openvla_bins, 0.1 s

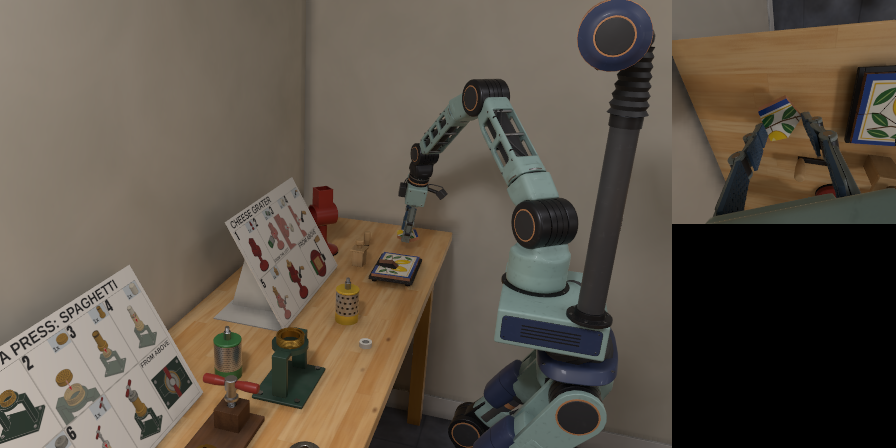R 226 20 2041, -13 82 56, -10 55 -83, 57. Base. Camera 782, 3 -94 -34

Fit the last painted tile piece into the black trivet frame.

125 129 123 135 108 115 87 128 128 128
